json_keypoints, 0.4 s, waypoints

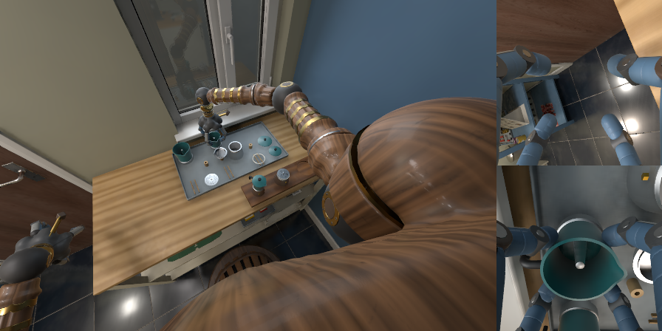R 823 -189 95, 0 0 -100, -71 70 0, 74, tips 0 -45 178, 46 1 178, 1 48 178, -47 0 179. L 561 579 154, 59 40 -71, 28 -92 -29, 90, tips 0 55 179, 54 0 179, 0 -55 179, -54 0 179. Base. Head -29 57. Camera 99 -32 859, 48 -27 -84, -48 -88 0
{"right": {"points": [822.9, -189.1, 215.1, 856.1, -221.9, 95.0, 789.5, -155.9, 95.2], "thumb": [0.0, -44.9, 178.5], "index": [46.3, 0.6, 178.0], "middle": [0.6, 48.4, 178.3], "ring": [-47.2, 0.1, 178.6]}, "left": {"points": [490.6, 530.7, 238.2, 576.2, 528.3, 137.7, 545.6, 628.9, 169.3], "thumb": [0.0, 54.9, 178.7], "index": [54.4, 0.0, 178.6], "middle": [0.0, -54.5, 178.7], "ring": [-54.3, 0.0, 178.6]}, "base": [0.0, 0.0, 0.000], "head": [-0.500, 0.986]}

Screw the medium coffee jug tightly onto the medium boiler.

{"right": {"points": [812.6, -193.7, 291.6, 839.6, -221.7, 171.5, 784.1, -165.7, 171.8], "thumb": [0.0, -26.1, 171.6], "index": [22.2, -0.5, 168.7], "middle": [-0.5, 21.5, 168.4], "ring": [-19.5, -0.1, 168.0]}, "left": {"points": [490.2, 530.5, 238.4, 575.8, 528.1, 138.0, 545.2, 628.8, 169.5], "index": [54.5, 0.0, 179.2], "middle": [0.0, -53.6, 178.2], "ring": [-54.4, 0.0, 179.2]}, "base": [-0.5, -0.4, 0.000]}
